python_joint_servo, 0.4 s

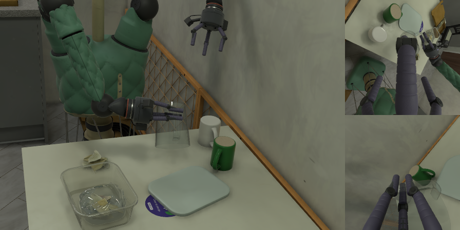R joints -3 55 22 78 96 60 38, 619 140 196, 26 96 -10, 92 -28 -28, 16. L joints 28 -11 8 129 33 31 8, 418 301 333, 51 -33 -79, 75 -28 60, 102. Torso joints 231. Camera 1793 -345 867, -82 32 -47, 33 94 8
right.servo_j([-0.044, 0.964, 0.388, 1.359, 1.682, 1.039, 0.662])
right.gripper.move(0.016)
left.servo_j([0.495, -0.187, 0.147, 2.249, 0.576, 0.539, 0.137])
left.gripper.move(0.102)
torso.move(0.231)

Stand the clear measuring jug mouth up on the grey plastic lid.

right.servo_j([-0.113, 0.909, 0.522, 1.229, 2.018, 0.944, -0.338])
right.gripper.move(0.000)
left.servo_j([0.493, -0.187, 0.147, 2.249, 0.575, 0.539, 0.139])
